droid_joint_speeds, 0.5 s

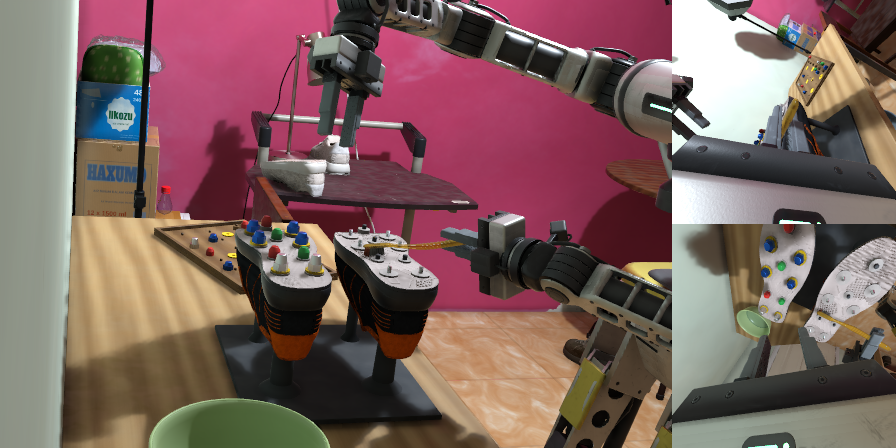R joints 104 16 -94 55 -66 72 -86, 605 -31 1135, 18 43 -88, -79 -47 -39, 40. L joints 20 39 -48 115 -92 17 -126, 418 -8 993, 42 -90 -9, -20 0 -98, 8. Torso joints 460. Base. Camera 920 1096 1350, -27 -92 -28, -96 24 12

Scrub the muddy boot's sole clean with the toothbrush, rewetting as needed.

[0.00, 0.00, 0.00, -0.01, 0.00, 0.00, -0.01, 0.64, -0.32, 0.11, 0.03, 0.37, -0.67, -0.08, 0.52, 1.00, 0.000, 0.000, 0.000, 0.000]
